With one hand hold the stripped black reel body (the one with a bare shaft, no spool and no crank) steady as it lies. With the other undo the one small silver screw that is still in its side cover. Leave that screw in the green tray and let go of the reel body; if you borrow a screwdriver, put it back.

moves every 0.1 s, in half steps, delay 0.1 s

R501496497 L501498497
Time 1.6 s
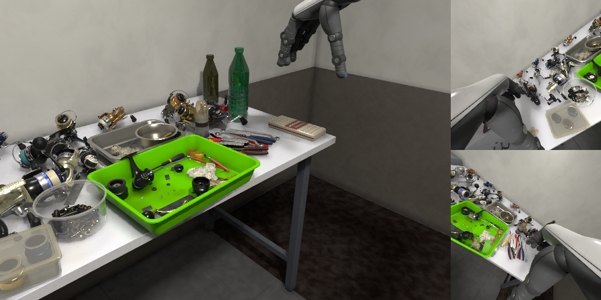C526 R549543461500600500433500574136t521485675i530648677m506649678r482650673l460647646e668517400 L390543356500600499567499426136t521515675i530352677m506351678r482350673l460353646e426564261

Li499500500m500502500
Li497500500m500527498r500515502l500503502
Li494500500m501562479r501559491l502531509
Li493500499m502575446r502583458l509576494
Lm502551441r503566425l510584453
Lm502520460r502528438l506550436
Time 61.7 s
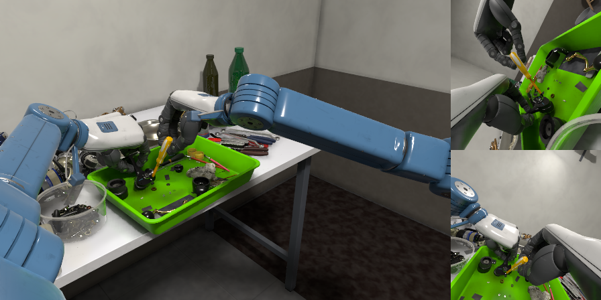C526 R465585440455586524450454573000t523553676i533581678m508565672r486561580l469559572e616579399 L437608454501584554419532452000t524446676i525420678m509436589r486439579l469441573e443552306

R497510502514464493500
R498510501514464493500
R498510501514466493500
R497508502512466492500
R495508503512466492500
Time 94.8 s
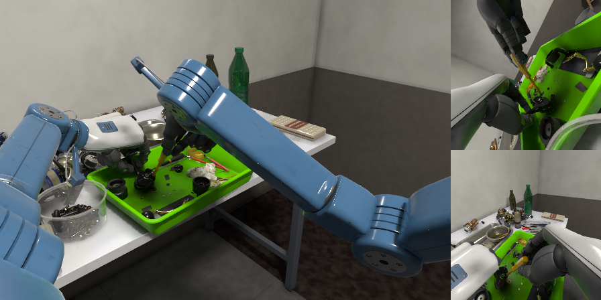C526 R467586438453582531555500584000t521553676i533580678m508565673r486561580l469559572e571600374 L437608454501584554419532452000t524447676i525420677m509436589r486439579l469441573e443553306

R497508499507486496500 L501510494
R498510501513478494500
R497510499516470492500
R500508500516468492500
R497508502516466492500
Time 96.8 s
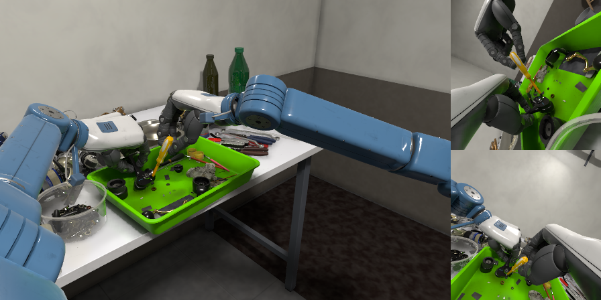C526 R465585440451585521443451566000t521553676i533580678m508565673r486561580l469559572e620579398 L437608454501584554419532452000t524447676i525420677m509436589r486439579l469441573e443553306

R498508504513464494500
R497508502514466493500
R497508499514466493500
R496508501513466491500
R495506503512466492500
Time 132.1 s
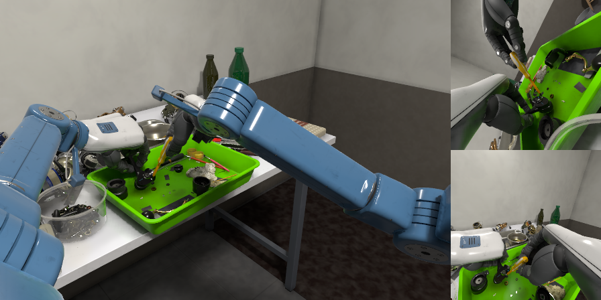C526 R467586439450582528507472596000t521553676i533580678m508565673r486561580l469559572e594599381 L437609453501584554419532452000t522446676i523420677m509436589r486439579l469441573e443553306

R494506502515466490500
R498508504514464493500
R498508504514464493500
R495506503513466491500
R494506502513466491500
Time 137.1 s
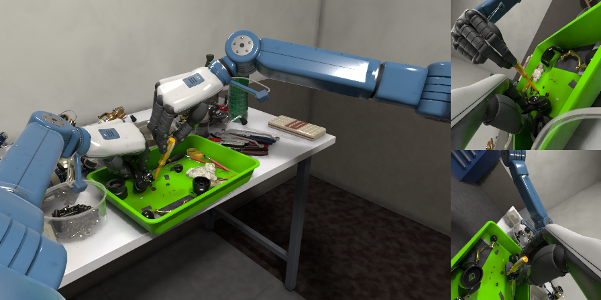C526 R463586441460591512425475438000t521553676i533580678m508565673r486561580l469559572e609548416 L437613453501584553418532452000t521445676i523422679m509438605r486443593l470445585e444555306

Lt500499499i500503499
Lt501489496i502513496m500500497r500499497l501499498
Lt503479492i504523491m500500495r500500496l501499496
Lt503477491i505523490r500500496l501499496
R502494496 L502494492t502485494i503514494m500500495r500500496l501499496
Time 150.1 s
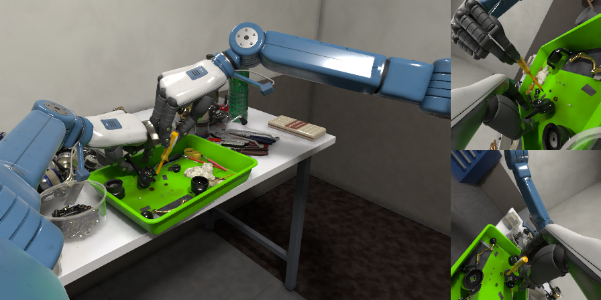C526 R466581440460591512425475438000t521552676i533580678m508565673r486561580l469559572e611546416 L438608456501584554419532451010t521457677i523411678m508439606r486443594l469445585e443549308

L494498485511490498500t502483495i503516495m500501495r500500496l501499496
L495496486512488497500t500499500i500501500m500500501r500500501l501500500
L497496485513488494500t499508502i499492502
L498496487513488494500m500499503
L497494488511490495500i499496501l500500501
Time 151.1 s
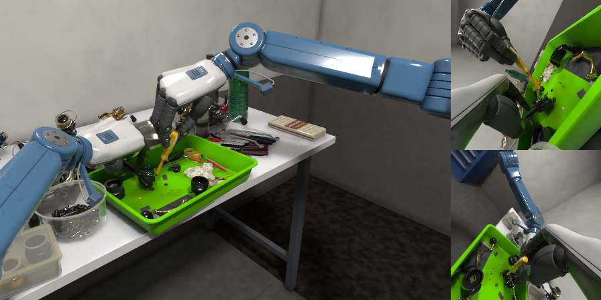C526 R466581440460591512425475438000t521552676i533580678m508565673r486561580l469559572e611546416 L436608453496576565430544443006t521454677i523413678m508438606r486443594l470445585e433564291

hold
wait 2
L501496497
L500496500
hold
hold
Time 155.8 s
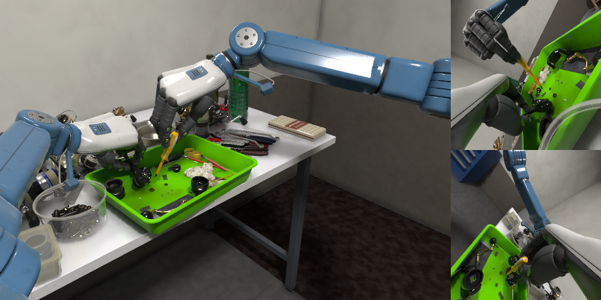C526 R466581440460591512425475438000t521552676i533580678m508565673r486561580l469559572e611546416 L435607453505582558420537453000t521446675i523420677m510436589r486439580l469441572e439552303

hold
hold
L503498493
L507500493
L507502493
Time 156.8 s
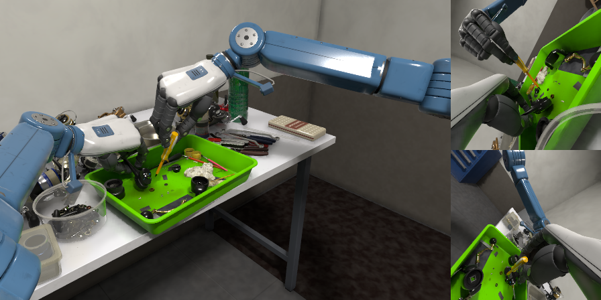C526 R466581440460591512425475438000t521552676i533580678m508565673r486561580l469559572e611546416 L436609453504582557420537452002t521450676i523415677m509437597r486442585l469443578e439554303

L494496492504492499500m500500503r500502504l501500502
L494492492506490498500m500500503r500500503l501500502
L493492490508490497500m500500503r500499502l501500502
L493492490508492497500m500500503r500499502l500500502
L494492492504494499500
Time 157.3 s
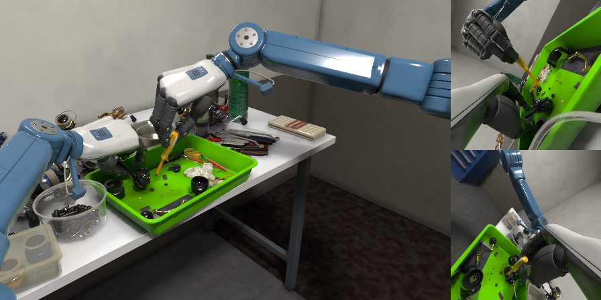C526 R466581440460591512425475438000t521552676i533580678m508565673r486561580l469559572e611546416 L434609452501579561425540448008t522454676i523413678m509437600r486443590l469443580e435558297

L499492496503498501500m500501502r500500501l501501502
Lr500500501
hold
hold
L502496496498500501500
L504496499498502504500
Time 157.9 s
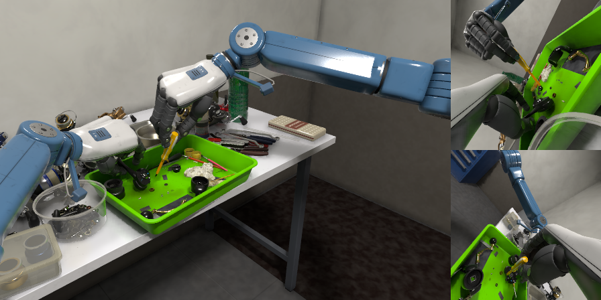C526 R466581440460591512425475438000t521552676i533580678m508565673r486561580l469559572e611546416 L434608452500578562425541448007t522454676i522413678m509438603r486443592l470444583e434559295

L507496503496502505500t500501500i500499500m500500501r500500501l500500501
L507498503496502505500i499499500
L507496503495502506500
L507496503496502508500
L508496504496502508500
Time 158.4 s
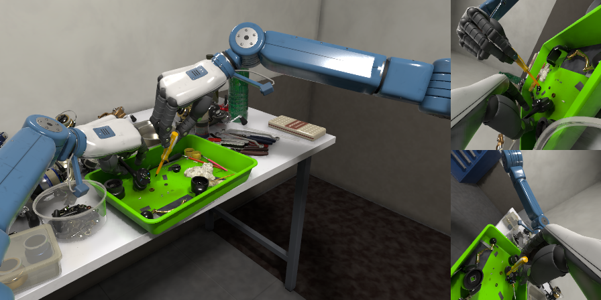C526 R466581440460591512425475438000t521552676i533580678m508565673r486561580l469559572e611546416 L435608453497581559422535448009t522455676i522412678m509438604r486443593l470444584e435556298

L507498503493504507500
L508496504495504506500
L508496504496502505500t499500500e521478527
L504498499496500505500e515482522
Le513488520
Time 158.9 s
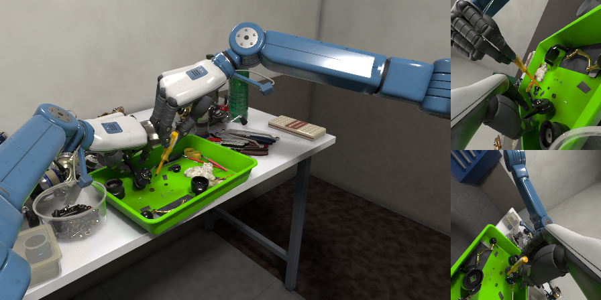C526 R466581440460591512425475438000t521552676i533580678m508565673r486561580l469559572e611546416 L437609455494583555419529448008t522455676i522412678m509438604r486443593l470444584e438552302

L502496496t499500501
Lt498500501
hold
hold
hold
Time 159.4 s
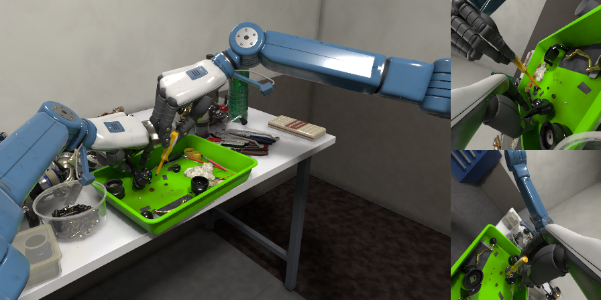C526 R466581440460591512425475438000t521552676i533580678m508565673r486561580l469559572e611546416 L437609455493584554419527448008t522454677i522412678m509438604r486443593l470444584e437551302

hold
hold
Lt499501499
hold
hold
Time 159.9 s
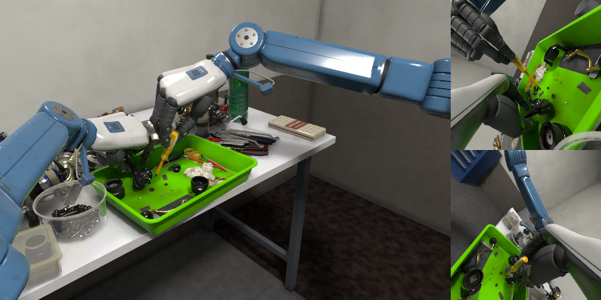C526 R466581440460591512425475438000t521552676i533580678m508565673r486561580l469559572e611546416 L437609455493584554419527448008t521454677i522412678m509438604r486443593l470444584e437551302

L504502495501492502500
L505508494501482502500
L503512493500476500500
L502508492500478500500
L498500489502488499500t501500500
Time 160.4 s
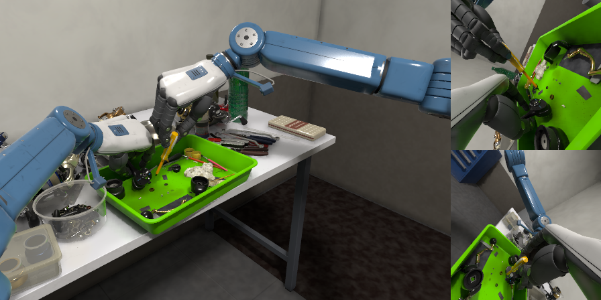C526 R465581440460591512425475438000t521552676i533580678m508565673r486561580l469559572e611546416 L437612455486584552427527437008t521455676i522412678m509438604r486443593l470444584e433553297

L497492488m499500501
L491490487500504500500l500500501
L492486488500508500500m500500501r500500501
L495482489500510500500m500500501
L496484491500512500500i500500501
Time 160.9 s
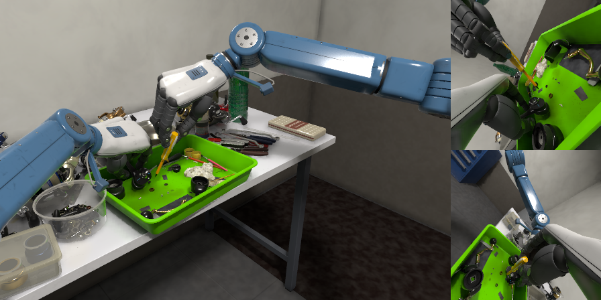C526 R466581440460591512425475438000t521552676i533580678m508565673r486561580l469559572e611546416 L435610453486584553427527438008t521455676i522412678m509438605r486443594l469444584e431553295

L497486492500510500500m499500501l501500500
L498490494500506500500
L499492496
hold
Li501500500
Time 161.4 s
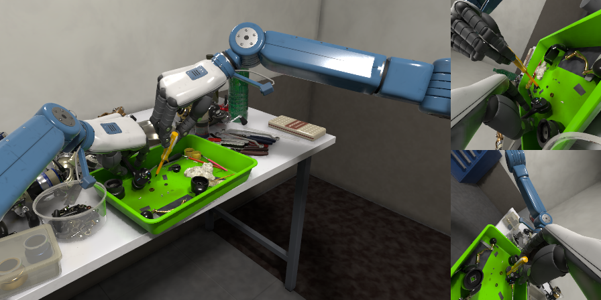C526 R466581440460591512425475438000t521552676i533580678m508565673r486561580l469559572e611546416 L435608452489584554423527443008t521455676i522412679m508438606r486443594l470444584e431552296

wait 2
L499494498
Li500503500
Lt500497501i500506500
L499496496i500506500
Lt500496500i500507499
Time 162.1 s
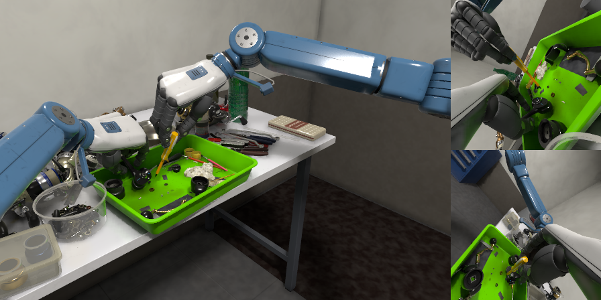C526 R466581440460591512425475438000t521552676i533580678m508565673r486561580l469559572e611546416 L435608452489584554423527442005t522454677i523416679m508438606r486443594l470444584e432552296

Lt500494500i500507500m501500500
Li500506500
Lt500497499i500503498m500500499
Lt500492497i501508496m500500496r500499497l500500497
Lt501488496i502512495m500501495r500500496l501500496
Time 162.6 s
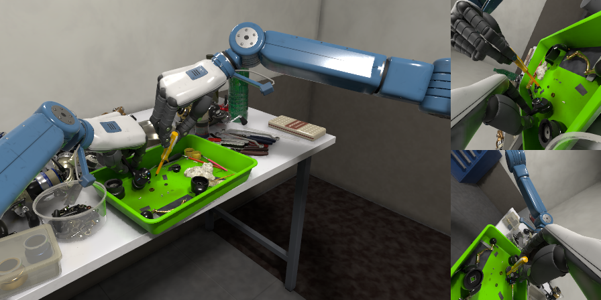C526 R466581440460591512425475438000t521552676i533580678m508565673r486561580l469559572e611546416 L435608452489584554423527442000t522451677i523421679m509438605r486443594l470444584e432552296

Lt501488496m500500495r500500496
Lt501488496i502513495m500500495r500500496l501499496
Li502513496m500500496r500500496
Lm500500496r500499496l500499497
Lm500500496r500499496l500499497
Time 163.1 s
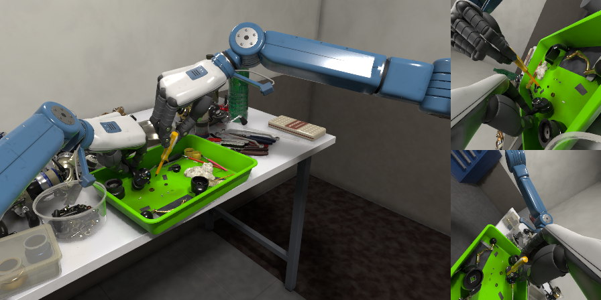C526 R466581440460591512425475438000t521552676i533580678m508565673r486561580l469559572e611546416 L435608452489584554423527442000t522450676i523421678m509438598r486443587l470443578e432552296

Lm500500496r499499496l500499497
R501498497498502501500 Lt501485495i503516494m500500496r499499496l500499497
R499498503486510507500 Lt502477492i504523490m500499497
R501498509473520514500e515526490 Lt502475491i505526489m500499497r500498498l500499498
R506502513467538515500e537522490 L501498497t502474491m500499498r500498498
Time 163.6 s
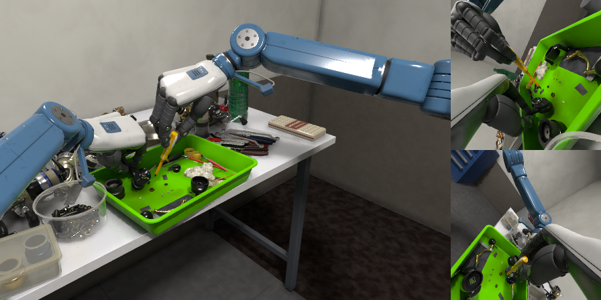C526 R465581441457590508423468444000t521552676i533580678m508565673r486561580l469559572e614549415 L435608452489584554423527442000t522450676i523422678m509437591r486441581l469442574e432552296

R504502509469552511500e551512490 Lm500499498
R501500504474552508500e547494495 L501502494500502500500r499498499
R501498502478544507500e537478501
R500498500483540507500
R501500497485538506500 Lt503474491
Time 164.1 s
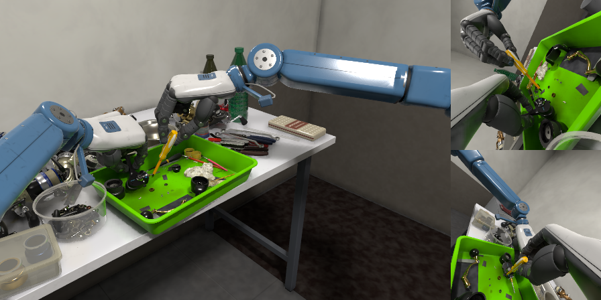C526 R466582443452588504413453486000t521552676i533580678m508565673r486561580l469559572e624546414 L435607452490583554423528443000t522449676i531423678m509436589r485439580l469441572e432552297

R501498497485534506500e517502496
R502498499485532506500e508528490 L499504496
R501500497485532506500e500550483 Lt505474490i497525488
R499500498485534506500
R499500498483536504500 L501506494
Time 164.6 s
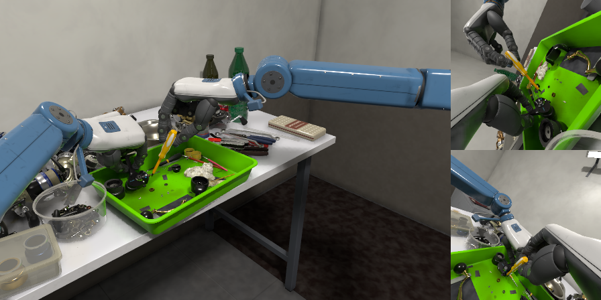C526 R466582444450586506416450522000t521552676i533580678m508565673r486561580l469559572e630549412 L434607452490583554423528443000t523449677i534423678m509436589r485439580l469441572e432552297

R500500500483538504500 L501508494t504473490i491525488
R501500497482544505500
R501502494476554507500 Lt510475491
R502500492471562507500 L501500497t515473490i504521491
R502500492467572508500
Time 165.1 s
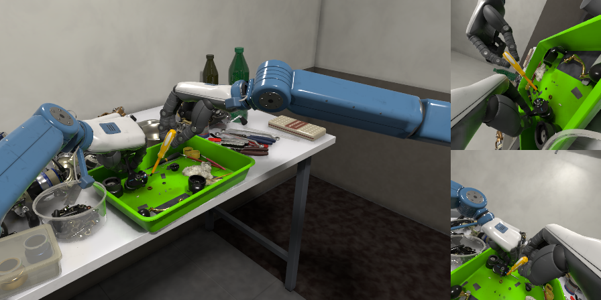C526 R466583444447585509440455566000t521552676i533580678m508565673r486561580l469559572e624572403 L434608452490584554422527443000t518450676i523424677m509436589r485439580l469441572e432553297

R503502491461582510500e402586455 L499500496
R504506488457588512500e379576454 L499500496
R500504490456590510500e359562453 L498500497t508473490
R499504488458582509500e357544457
R498502489466568506500e375524466 L501500497
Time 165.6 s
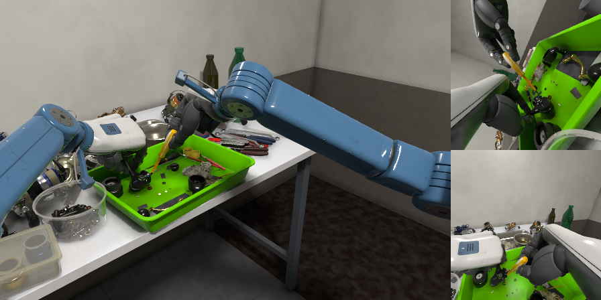C526 R467584443445582516510487599000t521552676i533580678m508565673r486561580l469559572e596591390 L435609452490583554422527443000t523450676i523423677m509436589r485439580l469441572e432553297

R499504491473552504500e400510474
R497500492479540502500e419500480
R498500494486528500500e441496487
R499498496492514498500
hold
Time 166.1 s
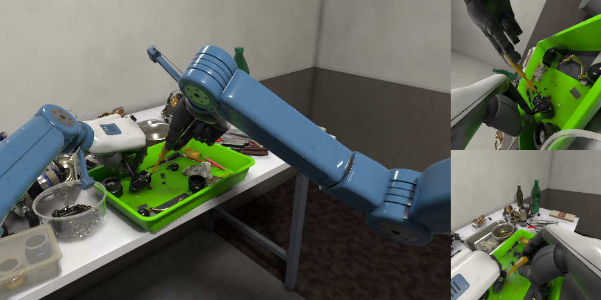C526 R467585442447583520548509588000t521552676i533580678m508565673r486561580l469559572e579593385 L435609452490583554422527443000t523449676i523423677m509436589r485439580l469441572e432553297

R499496498
hold
hold
L499498498
hold
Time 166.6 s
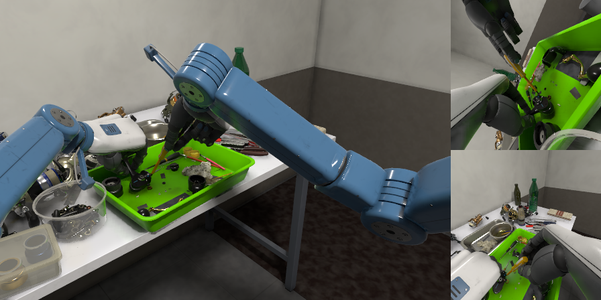C526 R467585442448583520548509587000t521552676i533580678m508565673r486561580l469559572e579592385 L435609452490583554422527443000t523449676i523423677m509436589r485439580l469441572e433553297

hold
hold
hold
hold
hold
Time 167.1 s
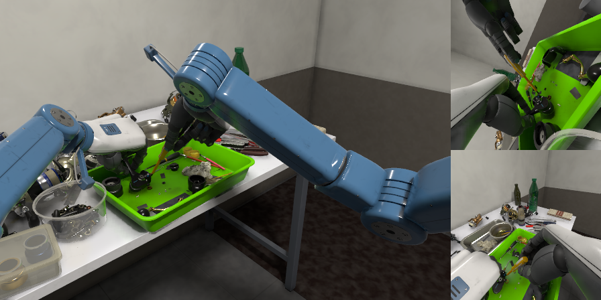C526 R467585442448583520548509587000t521552676i533580678m508565673r486561580l469559572e579592385 L435609452490583554422527443000t523450676i523423677m509436589r485439580l469441572e433553297

hold
Lt507473490
hold
hold
R495492489501506497500
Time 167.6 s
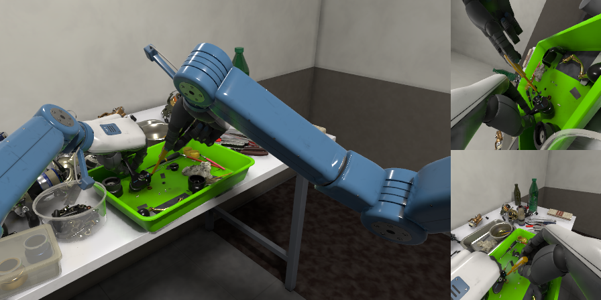C526 R467585442448583520548509587000t521552676i533580678m508565673r486561580l469559572e579592385 L435609452490583554422527443000t523449676i523423677m509436589r485439580l469441572e433553297

R488486482500510493500
R479486473500514490500
R475490474501516487500
R475490478500514490500e421506459
R483494485499510491500e419528427 Le506494508
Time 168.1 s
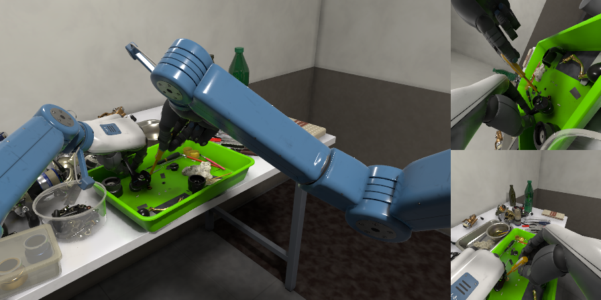C526 R464583438457587526558505581000t521552676i533580678m508565673r486561580l469559572e565591381 L435609452490583554422527443000t523449676i523423677m509436589r485439580l469441572e433553297

R493502486501506494500e445524441
Re479508476
R502498499502502499500
Lt506473490
hold
